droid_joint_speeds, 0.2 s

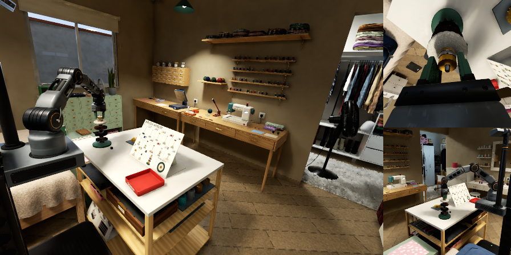R joints -45 45 75 0 60 165, 454 393 1025, 0 0 -100, 86 -50 0, 42. Torso joints 590. Base. Camera -70 -1037 1428, 72 62 -31, 67 -74 8

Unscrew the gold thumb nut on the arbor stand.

[0.00, 0.00, 0.00, 0.00, 0.00, 0.10, 0.55, 0.000, 0.000, 0.000, 0.00]
